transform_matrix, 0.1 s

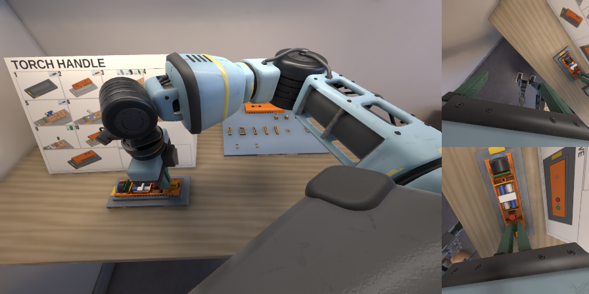R 465 -47 60, 0 0 -100, 84 -54 0, 11. L 469 289 265, 0 0 -100, 0 -100 0, 110. Base. Head -34 48. Camera 219 -44 410, 55 -38 -74, -56 -83 0
right matrix: 0.540 0.842 0.002 0.465 0.842 -0.540 0.002 -0.047 0.002 0.001 -1.000 0.060; gripper: 0.011
left matrix: 1.000 0.000 0.000 0.469 0.000 -1.000 -0.001 0.289 0.000 0.001 -1.000 0.265; gripper: 0.110
base: 0.000 0.000 0.000
head: -0.599 0.840

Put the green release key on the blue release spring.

right matrix: 0.540 0.841 0.004 0.465 0.841 -0.540 0.001 -0.047 0.003 0.002 -1.000 0.060; gripper: 0.021
